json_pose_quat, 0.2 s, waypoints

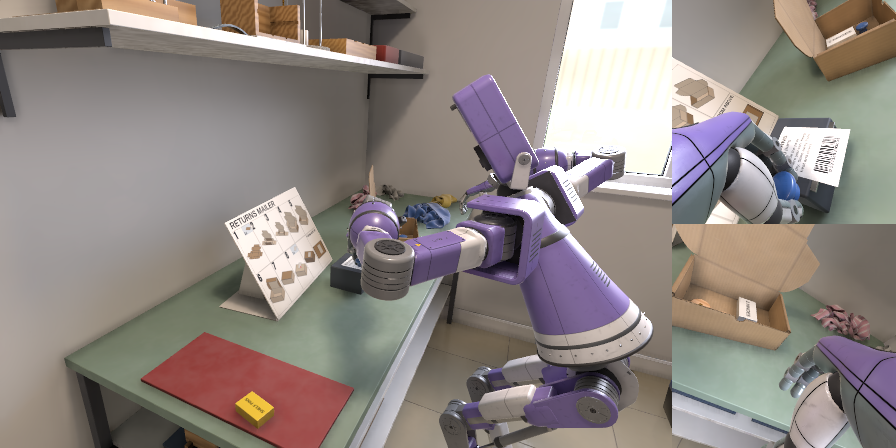R 351 -390 950, 0 1 -100, 100 8 0, 59, tips 15 10 124, 21 84 125, 4 84 125, -12 84 122. L 440 210 915, 0 0 -100, -87 50 0, 17, tips 15 -27 124, 24 -59 125, 6 -60 125, -10 -42 57. Base. Camera -183 1051 1410, 61 -71 -34, -75 -66 2
{"right": {"position": [0.351, -0.390, 0.950], "rotation": [0.003, -0.679, -0.734, -0.003], "gripper": 0.059, "thumb": [0.015, 0.010, 0.124], "index": [0.021, 0.084, 0.125], "middle": [0.004, 0.084, 0.125], "ring": [-0.012, 0.084, 0.122]}, "left": {"position": [0.440, 0.210, 0.915], "rotation": [0.002, -0.501, 0.866, 0.001], "gripper": 0.017, "thumb": [0.015, -0.027, 0.124], "index": [0.024, -0.059, 0.125], "middle": [0.006, -0.060, 0.125], "ring": [-0.010, -0.042, 0.057]}, "base": [0.000, 0.000, 0.000]}

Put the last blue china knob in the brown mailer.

{"right": {"rotation": [0.003, -0.679, -0.734, -0.004], "gripper": 0.060, "thumb": [0.015, 0.009, 0.124], "middle": [0.004, 0.084, 0.126]}, "left": {"position": [0.444, 0.156, 0.919], "rotation": [0.003, -0.474, 0.880, 0.001], "gripper": 0.002, "thumb": [0.017, -0.033, 0.123], "index": [0.023, -0.056, 0.124], "middle": [0.007, -0.057, 0.124]}}
